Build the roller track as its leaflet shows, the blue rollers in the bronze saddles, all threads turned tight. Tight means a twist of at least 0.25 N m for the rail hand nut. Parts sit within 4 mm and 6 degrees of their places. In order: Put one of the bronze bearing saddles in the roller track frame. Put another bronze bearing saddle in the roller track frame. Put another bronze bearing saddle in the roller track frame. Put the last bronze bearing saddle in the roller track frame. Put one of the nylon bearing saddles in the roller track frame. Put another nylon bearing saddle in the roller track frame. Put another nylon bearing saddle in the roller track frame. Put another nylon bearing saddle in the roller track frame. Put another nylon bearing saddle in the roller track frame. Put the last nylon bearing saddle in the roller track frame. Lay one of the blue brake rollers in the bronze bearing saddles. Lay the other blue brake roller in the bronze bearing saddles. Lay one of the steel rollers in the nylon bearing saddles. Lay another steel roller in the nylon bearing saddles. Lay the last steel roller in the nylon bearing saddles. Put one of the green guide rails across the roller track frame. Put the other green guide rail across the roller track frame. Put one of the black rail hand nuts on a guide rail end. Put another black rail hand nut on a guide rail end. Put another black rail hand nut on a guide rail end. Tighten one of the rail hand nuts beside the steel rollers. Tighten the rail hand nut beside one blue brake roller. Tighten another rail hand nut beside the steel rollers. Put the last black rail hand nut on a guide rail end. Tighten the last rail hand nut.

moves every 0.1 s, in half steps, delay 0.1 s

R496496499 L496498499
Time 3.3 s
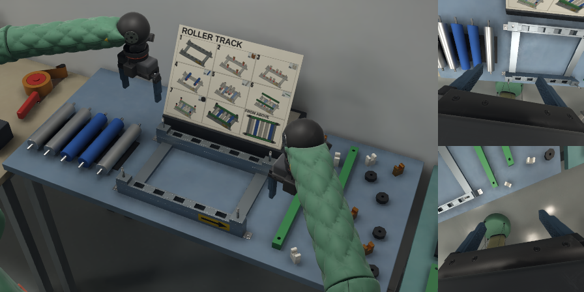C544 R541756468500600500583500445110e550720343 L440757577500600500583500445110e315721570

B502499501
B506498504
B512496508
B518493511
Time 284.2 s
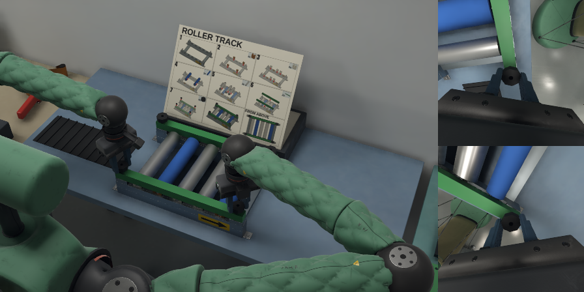C544 R509800504500600500595500532035e584730403 L424800543500600500427500431034e305729582

L497498497500500500490e504498501
hold
hold
hold
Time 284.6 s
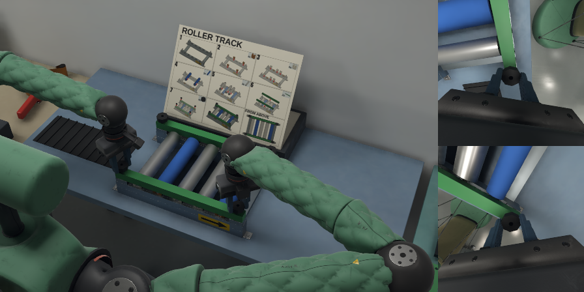C544 R509800504501600500595499532035e584729403 L424800543500600500427500432034e305728582

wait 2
R496498499500544500500 L497498497500544500500
R496498499500590500500e500500511 L497498497500588500500
R496498499500608500500 L497498497500608500500
R496498499503610499500e498494510 L499498497500610500500e505514504
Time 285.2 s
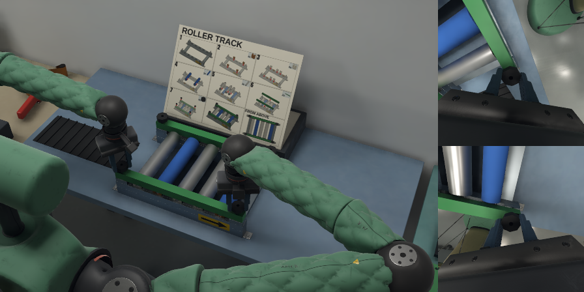C544 R509800504501600500600499492035e584729403 L424800543500600500406500465034e305729583

R496498499503610499500 L499498497500612500500
R496498499500608500500e498492510 L499498497501610498500e503514503
R496498499499608502500 L499498497501608498500
R496498499502610501500e498496510 L499498497500610500500
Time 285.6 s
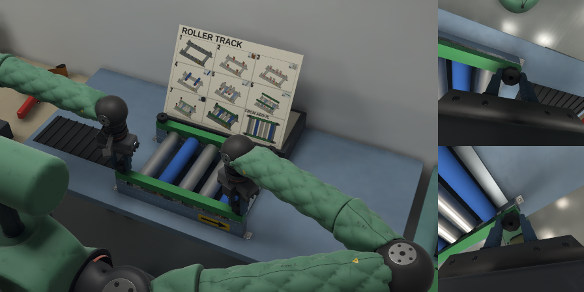C544 R509800504501600500564499424035e583728403 L424800543500600500409500542034e305732583

R496498499500612500500 L499498497499614497500
R496498499500610500500e498494510 L499498497499612497500e503514503
R496498499503610499500 L499498497501612498500
R496498499503608499500e499494508 L499498497499610497500
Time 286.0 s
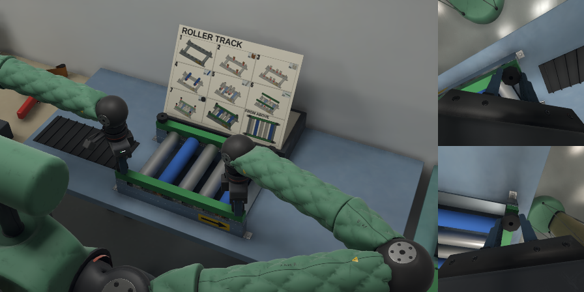C544 R509800504500600499489499401035e583727403 L424800543500600500468500595034e305734583

R496498499503608499500 L499498497498610499500
R496498499501610498500e498492512 L499498497499612497500e503512503
R496498499501610498500 L499498497499610497500
R496498499501610498500e497488514 L499498497498610499500
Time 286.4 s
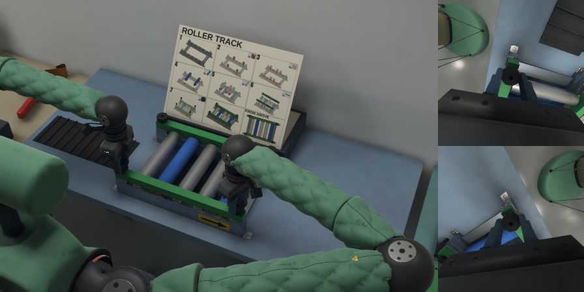C544 R509800504500600499422500438035e583726403 L424800543500600500545500589034e305736583

R496498499501610498500 L499498497498610499500
R496498499501610498500 L499498497499610497500e499516502
R496498499501610498500 L499498497498610499500
R496498499501610498500e497490514 L499498497498610499500e503514503
